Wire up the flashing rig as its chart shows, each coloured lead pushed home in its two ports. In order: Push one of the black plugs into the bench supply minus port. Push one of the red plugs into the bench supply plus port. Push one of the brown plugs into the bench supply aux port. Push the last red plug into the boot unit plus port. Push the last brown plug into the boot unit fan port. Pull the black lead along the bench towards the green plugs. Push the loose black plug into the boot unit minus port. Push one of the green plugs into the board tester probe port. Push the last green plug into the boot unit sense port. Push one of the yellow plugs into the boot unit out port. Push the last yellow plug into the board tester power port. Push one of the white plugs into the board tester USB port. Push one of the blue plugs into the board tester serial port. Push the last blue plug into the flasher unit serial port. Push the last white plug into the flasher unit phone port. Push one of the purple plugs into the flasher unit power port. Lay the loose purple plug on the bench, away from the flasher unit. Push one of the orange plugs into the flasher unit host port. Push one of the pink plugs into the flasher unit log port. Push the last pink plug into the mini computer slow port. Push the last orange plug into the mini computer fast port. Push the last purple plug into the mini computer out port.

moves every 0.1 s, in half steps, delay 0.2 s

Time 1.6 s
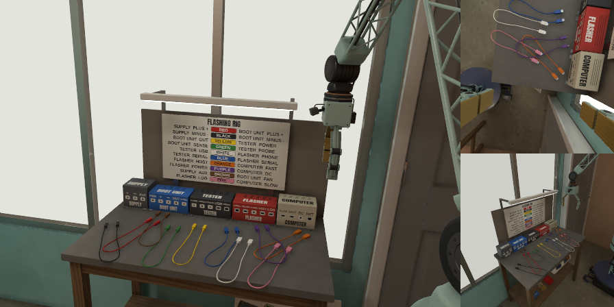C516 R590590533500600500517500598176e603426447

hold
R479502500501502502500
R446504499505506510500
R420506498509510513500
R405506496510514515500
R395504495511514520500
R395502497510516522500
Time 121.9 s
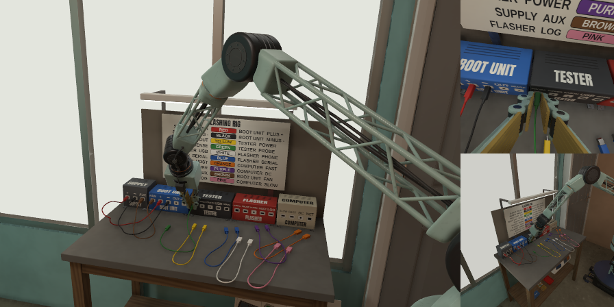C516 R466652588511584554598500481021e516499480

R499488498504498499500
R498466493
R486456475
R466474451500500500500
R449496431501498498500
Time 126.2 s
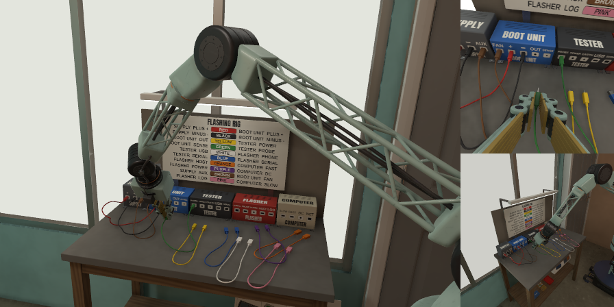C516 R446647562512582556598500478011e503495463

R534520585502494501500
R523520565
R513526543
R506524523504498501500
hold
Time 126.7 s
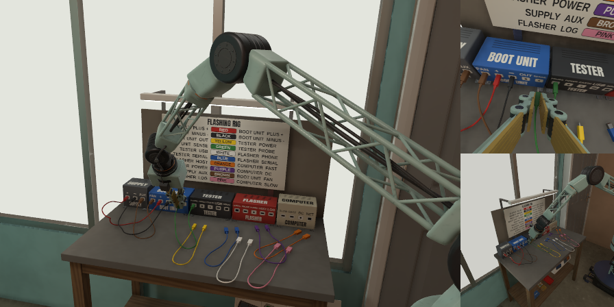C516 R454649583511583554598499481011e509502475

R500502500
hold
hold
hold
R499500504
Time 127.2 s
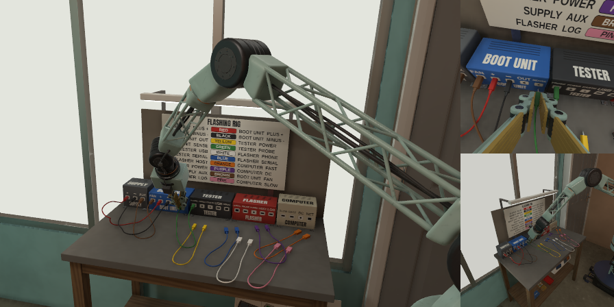C516 R455652585510582556598500482011e509503476

R500500506500502500500
R502500509
R502500509
R502500509
R502500507
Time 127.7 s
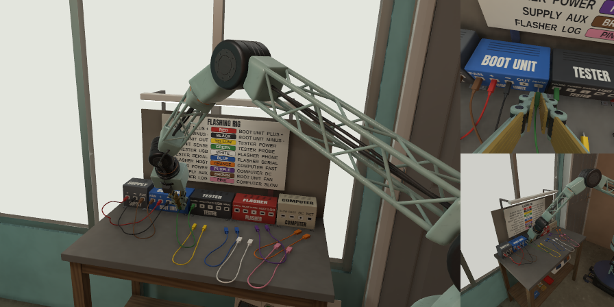C516 R455651586511582556598500481011e509504477

R503500511
R504500516502500501500
R503500518
R505500520
R504500524
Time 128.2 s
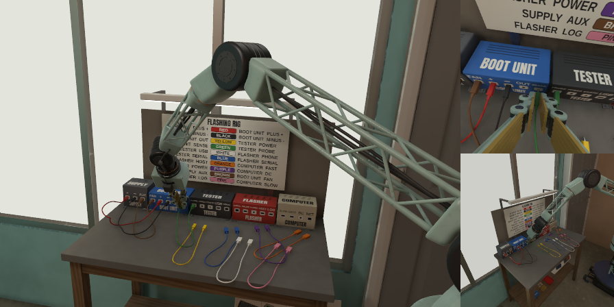C516 R455652589510583556598500481011e510505478

R505500526
hold
hold
R502500509
R499500502
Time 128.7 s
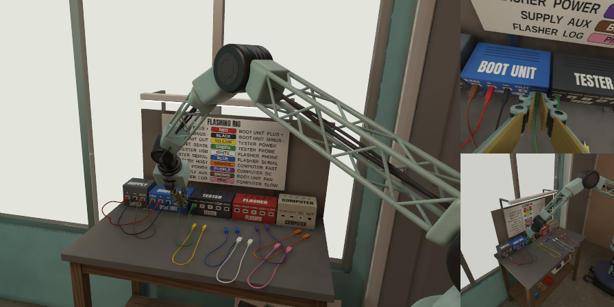C516 R456652590510583555598500481011e510506479

R500500500
hold
hold
R503498505500502500511
hold
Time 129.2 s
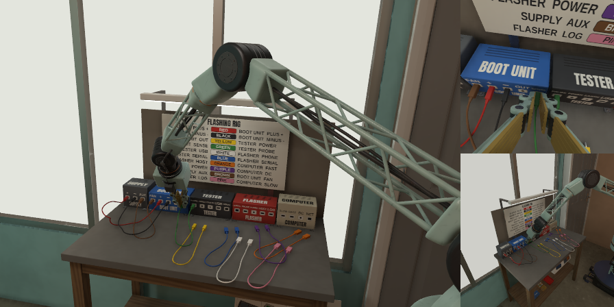C516 R456652590510583555598500482011e510506479

hold
hold
R501488496
R503464490
R514458473
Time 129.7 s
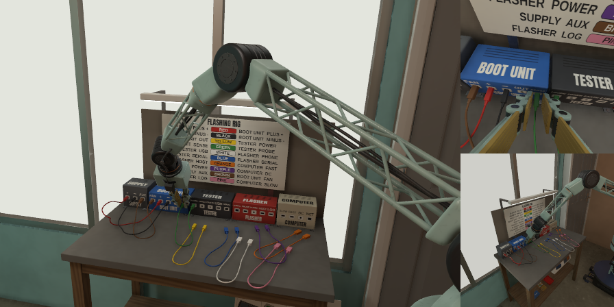C516 R456651590510582556598500481022e511505479

R531476449
R543496435
R549504431499500498500
R549508431
R545508436
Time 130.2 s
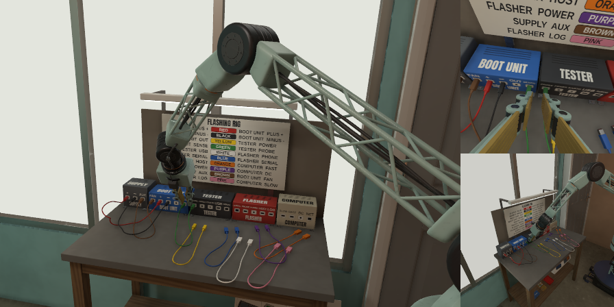C516 R463645579509582557598501482022e514490472

R541506445
R534506454
R523506469497502497500
hold
hold
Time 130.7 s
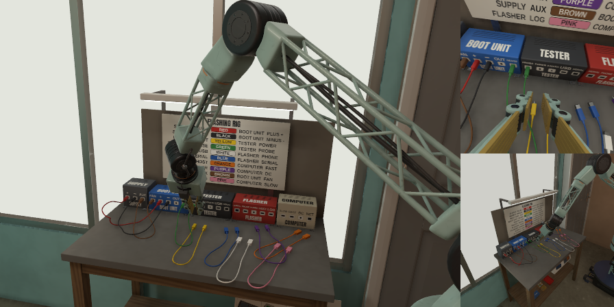C516 R474647563509582557598501482022e516482467

hold
hold
R502512499
R502526499
R500532500
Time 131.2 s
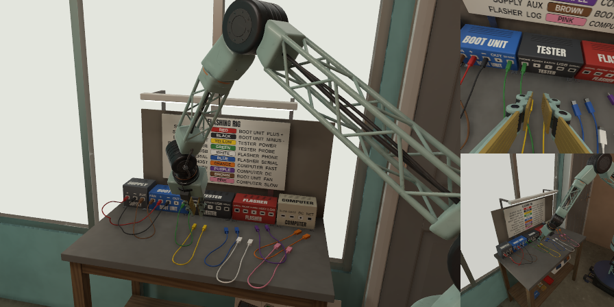C516 R474647563510582556598500482022e516483467

R500528500
R501528498
R501528498
R492522500
R485514502
